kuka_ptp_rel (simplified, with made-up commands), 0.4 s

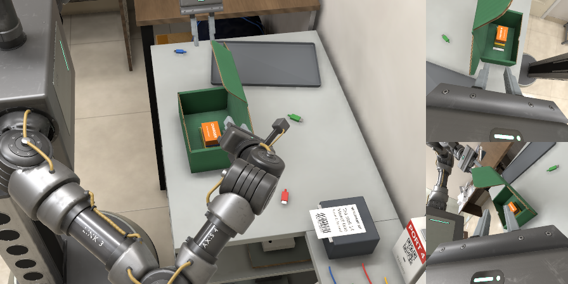R joints 70 51 -46 105 -62 35 -78, 508 -164 248, -4 92 -39, 81 -20 -55, 30. L joints 104 48 -84 114 -66 26 -103, 487 170 219, 1 -56 -83, -100 1 -2, 32. Torso joints 735. Base. Camera 326 -899 1120, 11 62 -78, 99 -16 1

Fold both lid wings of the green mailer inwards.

R: PTP_REL {A1 12.44, A2 -2.89, A3 -11.14, A4 -3.94, A5 -7.77, A6 -0.80, A7 -12.86}
L: PTP_REL {A1 2.23, A2 -4.02, A3 -4.54, A4 -11.79, A5 -1.99, A6 2.44, A7 -8.83}
L: GRIP(29.2)
